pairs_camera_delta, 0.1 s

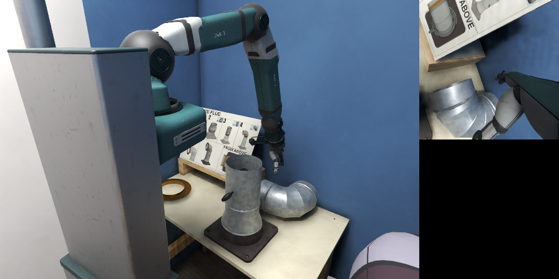R 286 132 1024, 15 99 5, 36 -10 93, 96, tips 15 -36 106, 21 130 107, 5 131 108. Base. Camera 707, -2 -93 -37

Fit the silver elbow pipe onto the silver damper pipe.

position x=+0 y=+23 z=+9 rotation rx=+0.0 ry=+0.3 rz=-0.2 thumb thumb_x=-1 thumb_y=+0 thumb_z=+0 index index_x=+0 index_y=+0 index_z=+0 middle middle_x=+0 middle_y=+0 middle_z=+0 | base forward=+0 left=+0 turn_left=+0.0
